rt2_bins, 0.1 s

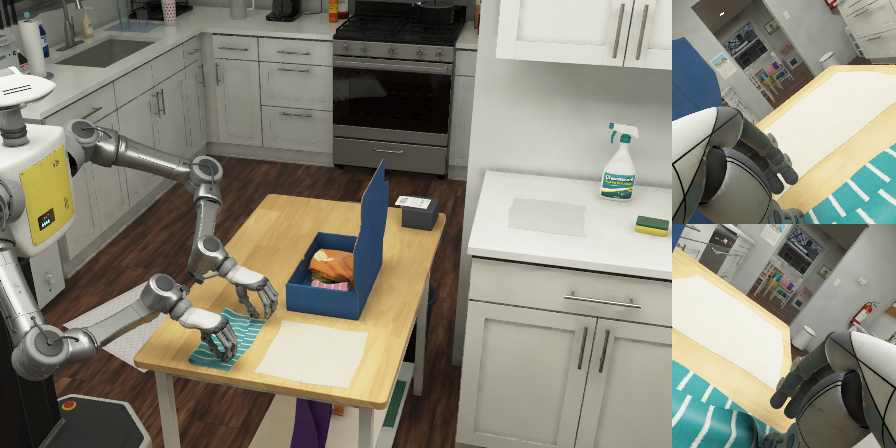R 648 -142 35, 32 -5 -94, 93 -15 33, 22, tips 15 31 134, 25 70 135, 6 70 136, -11 70 132. L 689 55 36, 33 -5 -94, -93 15 -33, 22, tips 15 -31 134, 25 -69 136, 6 -70 136, -11 -70 131. Base. Camera 1273 -1701 1245, -18 87 -45, 98 21 0

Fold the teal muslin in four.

0 129 128 134 128 131 128 200 128 128 128 128 128 128 128 128 128 128 128 128 129 128 134 128 130 128 200 128 128 128 128 128 128 128 128 128 128 128 128 128 128 128
